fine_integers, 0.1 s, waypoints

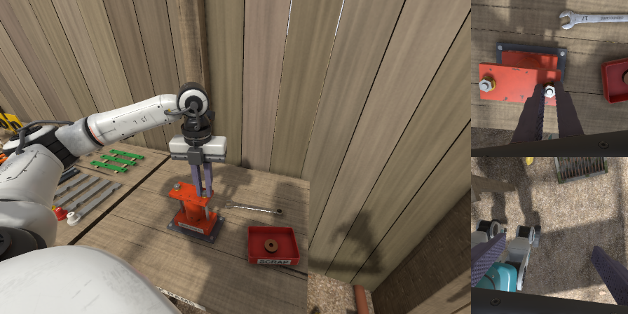R 300 -270 362, 0 0 -100, 0 -100 0, 128. L 384 373 166, -1 -1 -100, 57 -82 0, 16. Base. Camera 138 56 546, 64 53 -56, 64 -77 0
29983,-26984,36158,-31404,18,-13,12800,38374,37279,16650,29965,9301,-153,1602,0,0,0

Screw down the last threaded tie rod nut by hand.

29968,-26979,36108,-31405,18,-13,12800,38387,37286,16716,31274,1708,-111,1,9,-1,0
